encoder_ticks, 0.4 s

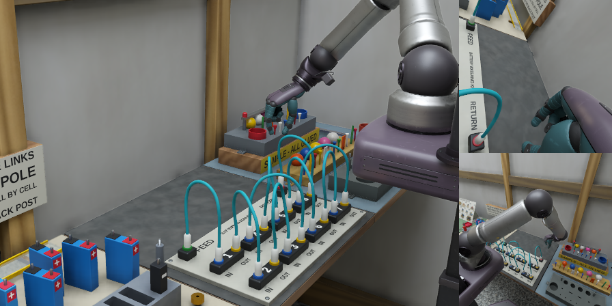R joints 62 57 31 90 24 42 -113, 504 -212 188, 5 5 -100, 64 76 7, 12, tips 15 27 124, 15 66 125, 6 43 73, -10 41 65, -22 39 60. Torso joints 886. Base. Camera -260 1219 714, 51 -79 -35, -83 -55 3
2753,2699,2396,3075,2322,2525,768,12,15,27,124,15,66,125,6,43,73,-10,41,65,-22,39,60,886,0,0,2048

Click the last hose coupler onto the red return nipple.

2752,2687,2396,3072,2322,2537,778,12,15,28,124,15,66,125,6,43,74,-10,40,66,-21,39,59,886,0,0,2048
